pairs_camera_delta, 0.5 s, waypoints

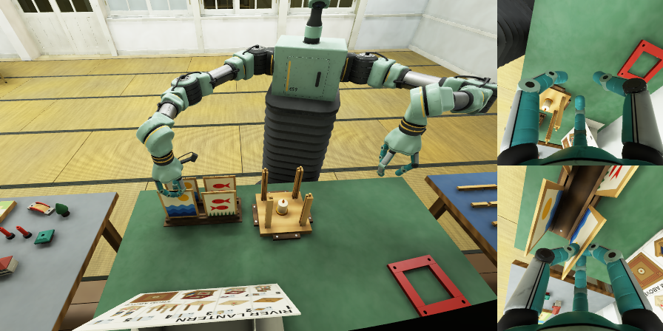R -248 92 777, 0 74 68, 7 67 -74, 0, tips 0 -9 146, 6 4 145, -5 4 146. L 454 11 748, 0 74 67, 89 31 -33, 45, tips 0 31 146, 26 -15 146, -26 -15 147. Base. Camera 763, 0 -74 -67

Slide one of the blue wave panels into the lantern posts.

R: position x=+5 y=-94 z=-85 rotation rx=+0.1 ry=-13.1 rz=-11.3 grip=+19 thumb thumb_x=+0 thumb_y=+21 thumb_z=-13 index index_x=-23 index_y=-14 index_z=-19 middle middle_x=+23 middle_y=-15 middle_z=-20 | L: position x=+0 y=+0 z=+1 grip=+1 thumb thumb_x=+0 thumb_y=-1 thumb_z=+0 index index_x=+0 index_y=+0 index_z=+0 middle middle_x=+0 middle_y=+0 middle_z=+0 | base forward=+0 left=+0 turn_left=+0.0
